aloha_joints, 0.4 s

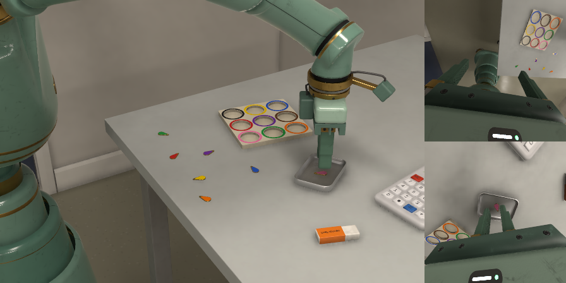R joints -63 140 33 76 138 -62 56, 547 -378 37, 0 1 -100, -37 -93 -1, 22. L joints 124 12 -98 98 -97 101 -129, 412 -2 256, 0 0 -100, 0 -100 0, 110. Torso joints 320. Camera 91 -1241 654, 25 82 -52, 95 -31 -3
[2.158, 0.216, -1.718, 1.719, -1.688, 1.770, -2.244, 1.00, -1.108, 2.446, 0.573, 1.322, 2.411, -1.084, 0.980, 0.20, 0.320]

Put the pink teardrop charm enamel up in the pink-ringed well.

[2.158, 0.217, -1.718, 1.719, -1.688, 1.770, -2.244, 1.00, -1.147, 2.446, 0.573, 1.313, 2.391, -1.045, 0.966, 0.20, 0.320]
